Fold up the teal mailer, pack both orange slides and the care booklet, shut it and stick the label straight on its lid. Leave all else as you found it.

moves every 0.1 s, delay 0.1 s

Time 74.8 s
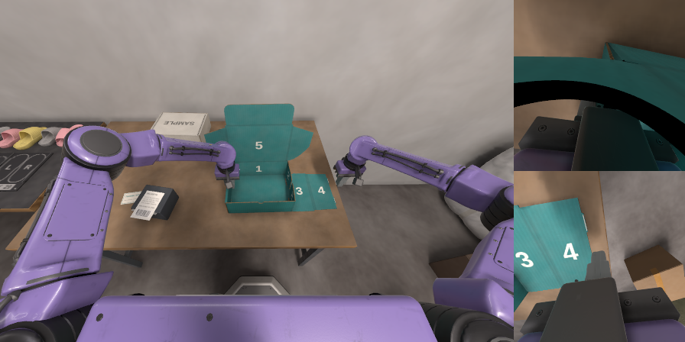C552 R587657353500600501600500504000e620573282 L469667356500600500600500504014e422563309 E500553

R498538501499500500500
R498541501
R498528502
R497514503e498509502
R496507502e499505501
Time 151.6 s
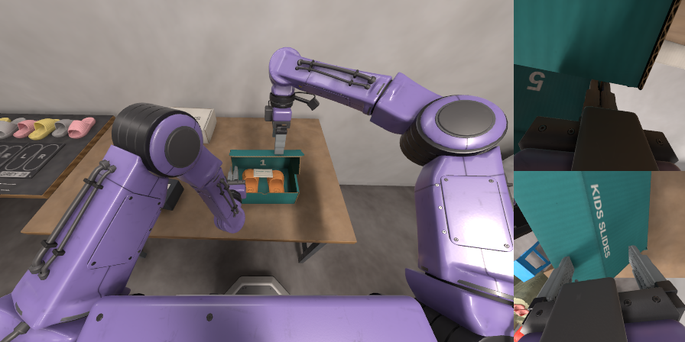C553 R516603355500598481501519598091e574546304 L476634356496515599400504496006e465543297 E500553

R500526497503500500484
R500526500506500500500e511509501
R500524502509501500500e514509500
R500517503508501500500e512506499
R500509501e506502499
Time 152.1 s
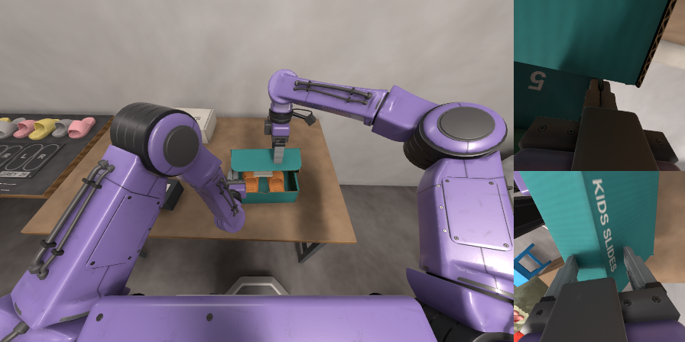C553 R516614354500599488501512599075e579550304 L476634356496515599400504495006e465543297 E500553

hold
hold
R500502501501500500500
hold
hold
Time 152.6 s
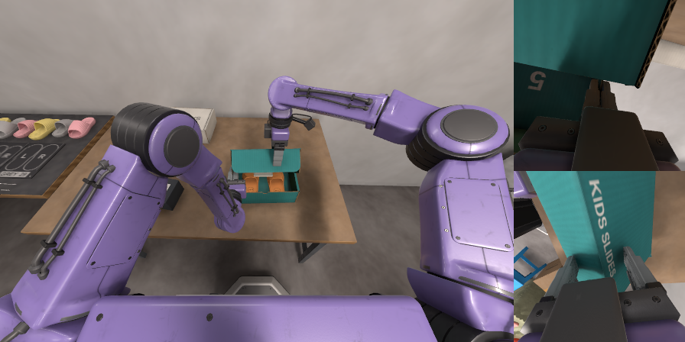C553 R516615354500600490501510599075e579550304 L476634356496515599400504495006e465543297 E500553

R502506505507498500500 Le495499502
R503510510512496500500 L499500500
R503511512517497500500 L498500500e489500505
R502509510519498500487 L498500500500500500510e488500505
R501505507514500500500 L498499500500500500505
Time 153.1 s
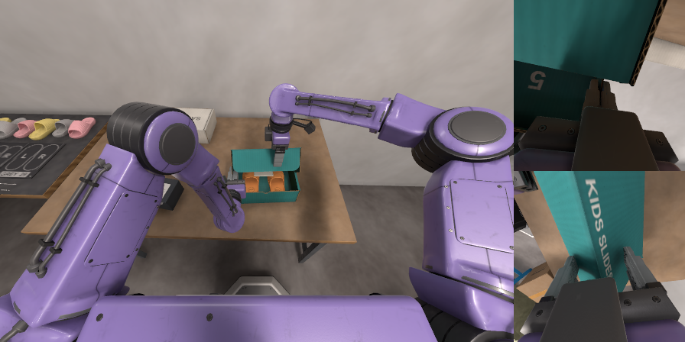C553 R517618357499600504497496600075e581550303 L476634356496516599400504496006e463543298 E500553

R500502504508500500500
hold
hold
hold
R500501501500500500490 L500500497500499500511
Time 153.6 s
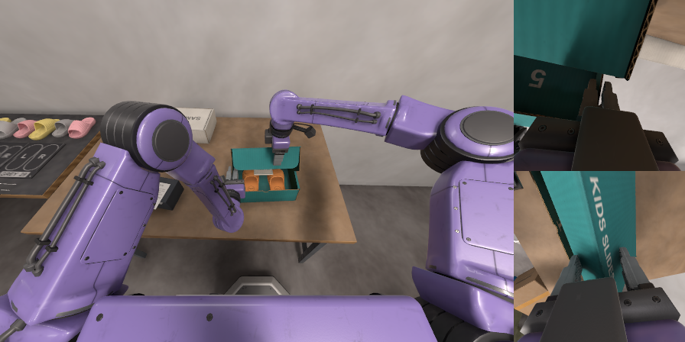C553 R517618358499599514497486599062e584549302 L476634356496516599400504496011e461543299 E500553

R500501501500500500490 L500497481e495499501
R500501500500501500490 L501494462500500500500e490498503
L501492449e488500504
R500502499501500500500 L500492448e492502504
R501508493508500500500 L494494464e494502503
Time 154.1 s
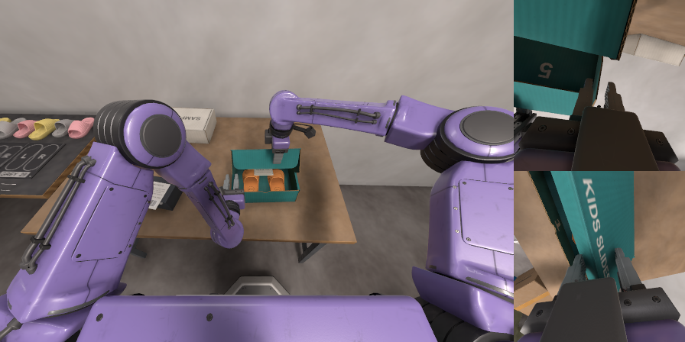C553 R517618358500599514497486599049e584549302 L476632340496516599400504495022e457543300 E500553

R501516487515500500497 L487497483
R501522483520500500500 L481499497
R501525483521500500500e514499493 L479500501
R501526485521500500500 L479500502
R501527486521500501500 L479501502
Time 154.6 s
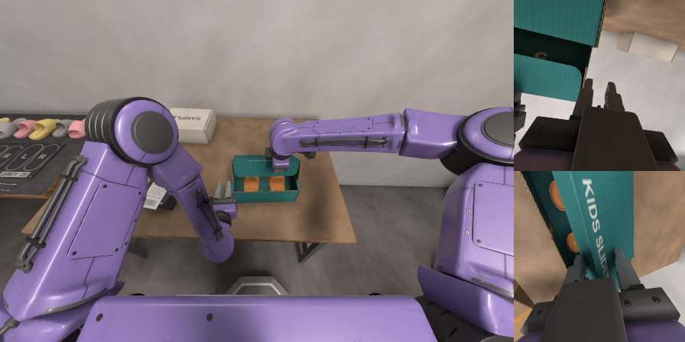C553 R517627352500591542498458591048e590548299 L468631336496516599400504496022e454542301 E500553

R501527488522500501500 L480500501
R500526490520499501500 L479501501500500501500
R499519492510499500500 L476505499500502507500
R499510494498500500500 L472510497500504514500e503510504
R500504496491500500500 L470513495501506520500e500516508
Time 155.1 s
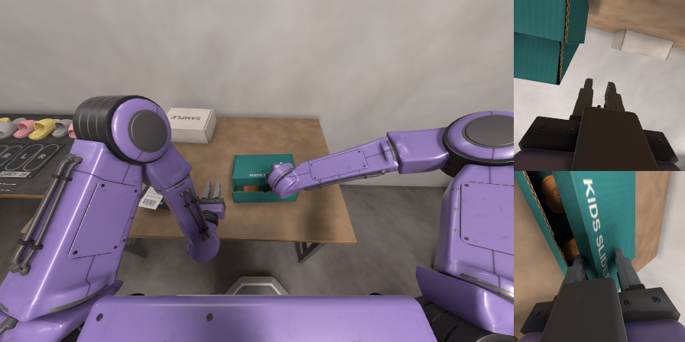C553 R517636347498578562498438578048e589550301 L459632336497516599400499497022e452542301 E500553

R500502496488500500503 L469514494501507521500e495519510
R500503495488500500500 L468514494501507521500e496521509
R500502494488500499507 L469513494500507521503e495519508
R500503494489500500500 L469512493500506521500e493519508
R500502494489500500506 L469511493501506521504e492520508
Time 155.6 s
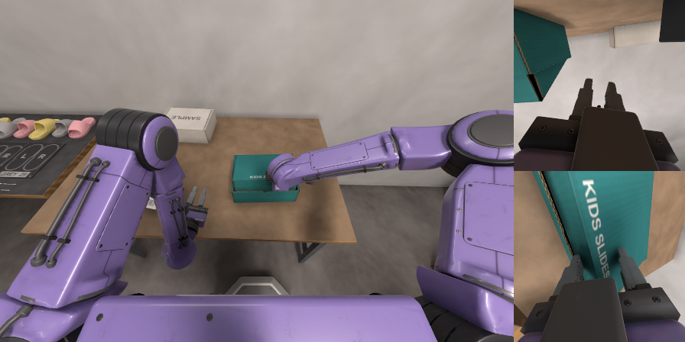C553 R517637345499588548497452588058e589550300 L445638333503515599406467508025e452550305 E500553

R500504493489500500500 L469510492501506521500e493520507
R500503492488500499507 L469509491501506521500e498521506
R500504491488500499500 L469507489500506521500e501521504
R500505491489500500508 L470506488500507521500e502521504
R500507491489500500500 L470505487500507521500e501524503
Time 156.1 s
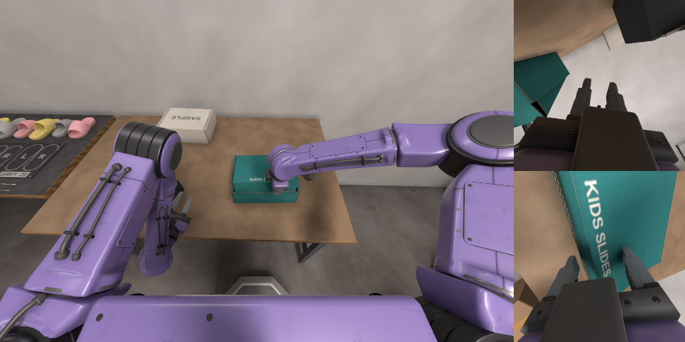C553 R517639341499595530497470595080e589550300 L430642328509516598426435517027e450561308 E500553

R500509492490500500509 L470504487501507521503e499524504
R500511494492500500500 L469504487501506520500e499527503
R500511496494500500504 L469504488501506520500e488521504
R501510498495500500500 L469504488501506521500e458505505
R501510499 L469504487501506521500e436493503
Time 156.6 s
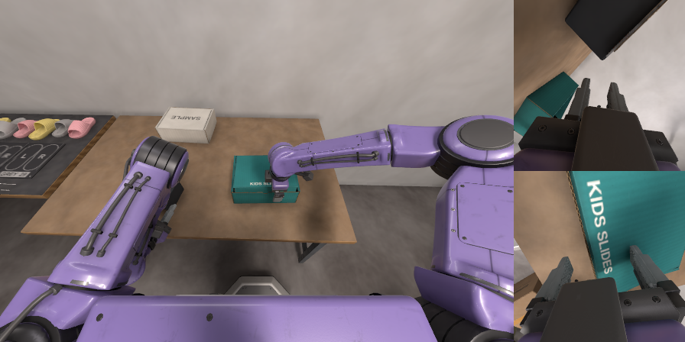C553 R517642339499598520497480598094e589553301 L417644323514518597450417523030e449570309 E500553

R500509499497500499500 L469503486501506521500e431488498
R500509499 L470503486500507521500e443489494
R500508500498500500500 L470503486500507521500e449492490
R500508500 L470504487500508521500e453491488
R500507500 L470504487500507521500e458494486
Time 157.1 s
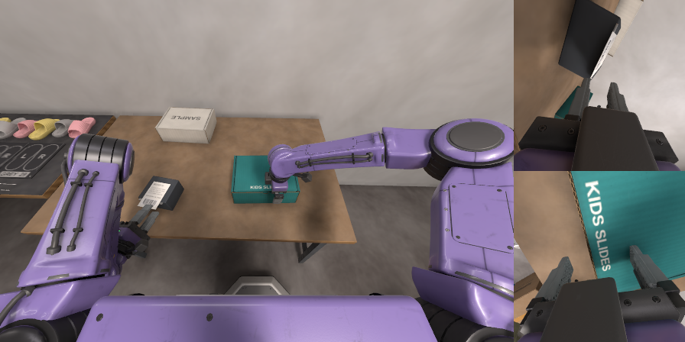C553 R517646338499599516497484599094e588555303 L403646317517522596482405525030e422566308 E500553

R500506500499500500500 L471504488500507520500e464493486
R500505500 L480503491500504513500
R500499501 L490501496500502506500
R499477505
R497456512500500500500e501481494
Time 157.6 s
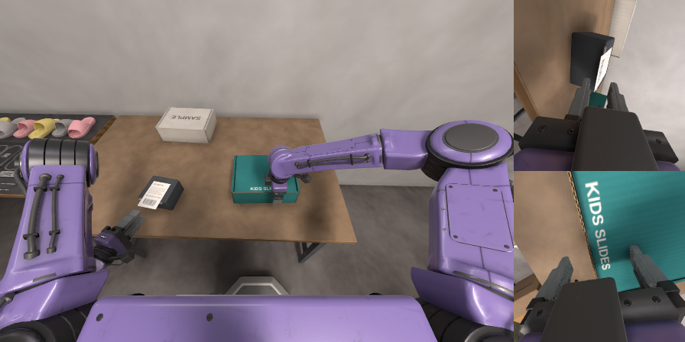C553 R517647338500599516497484599094e588556303 L394647313519526595505403525030e408564303 E500553

R491454530501500500500e492485499 L501500500
R485467546502500500495e480497507 L500500499500500500500
R481480560502500500500e469507513
R480485565503500500460e464512514
R480486565503500500460e459515514
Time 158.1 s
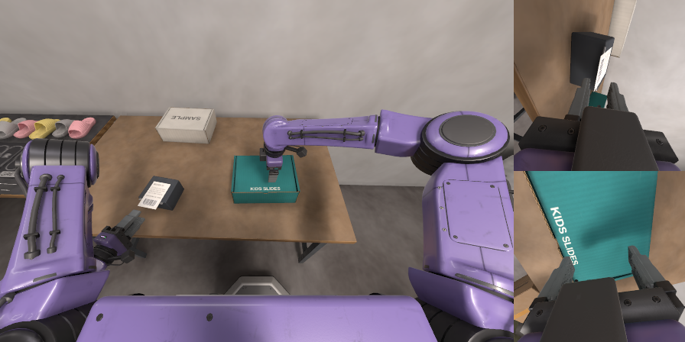C553 R512632356499599517497483598075e582552304 L394647313519526595505403526030e408564303 E500553

R482486560503500500460e458517512
R488490540503500500460
R494495520502500500479
hold
hold
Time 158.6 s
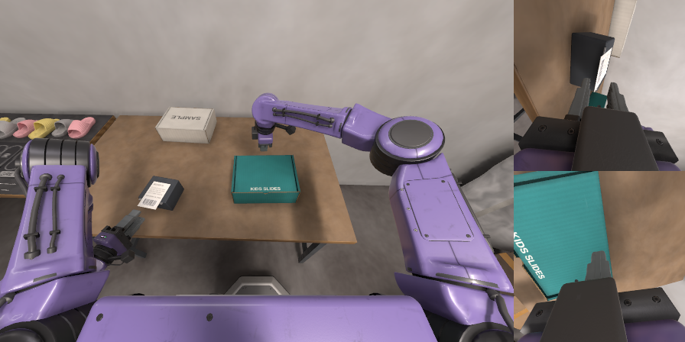C553 R506627375500598520497480598000e567558308 L394647313519526595505403526030e408564303 E500553

hold
L501503511e508500504
L502505522e514500506
L503506528e518503507
L503506525
